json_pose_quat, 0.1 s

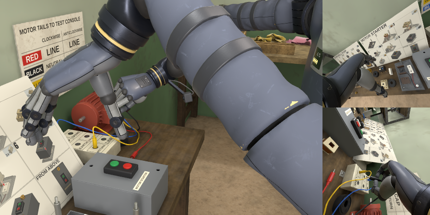R 603 -155 911, 68 -8 -73, 44 84 31, 0, tips 18 36 106, 19 58 107, 6 45 63, -10 43 56, -22 42 51. L 577 261 1067, 0 0 -100, -100 0 0, 96, tips 15 12 123, 21 -106 124, 4 -106 125, -13 -107 122, -28 -104 102. Base. Camera 451 659 1275, 3 -92 -39, -100 -3 1
{"right": {"position": [0.603, -0.155, 0.911], "rotation": [0.362, 0.272, 0.889, 0.065], "gripper": 0.000, "thumb": [0.018, 0.036, 0.106], "index": [0.019, 0.058, 0.107], "middle": [0.006, 0.045, 0.063], "ring": [-0.010, 0.043, 0.056], "little": [-0.022, 0.042, 0.051]}, "left": {"position": [0.577, 0.261, 1.067], "rotation": [0.000, -0.707, 0.707, 0.000], "gripper": 0.096, "thumb": [0.015, 0.012, 0.123], "index": [0.021, -0.106, 0.124], "middle": [0.004, -0.106, 0.125], "ring": [-0.013, -0.107, 0.122], "little": [-0.028, -0.104, 0.102]}, "base": [0.000, 0.000, 0.000]}

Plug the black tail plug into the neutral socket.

{"right": {"position": [0.649, -0.160, 0.915], "rotation": [0.443, 0.153, 0.883, 0.033], "thumb": [0.019, 0.045, 0.101], "index": [0.020, 0.048, 0.103], "middle": [0.006, 0.044, 0.063], "ring": [-0.011, 0.044, 0.055], "little": [-0.021, 0.041, 0.052]}, "left": {"position": [0.578, 0.261, 1.067]}}
